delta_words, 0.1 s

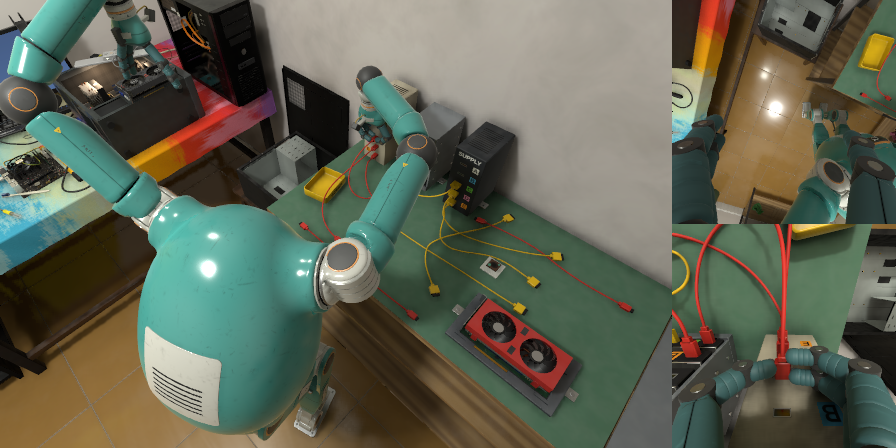R 88 819 981, 9 99 10, -75 0 66, 9, tips 0 -16 129, 12 10 129, -12 12 131. L -474 502 866, 0 100 0, 91 0 -40, 126, tips 0 75 145, 12 -74 147, -12 -74 147. Base. Camera 1722, -3 79 62, 100 4 0

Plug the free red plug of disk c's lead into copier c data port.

R right 1 open 3t500498500i500502500m500502500 L right 0 B500500500
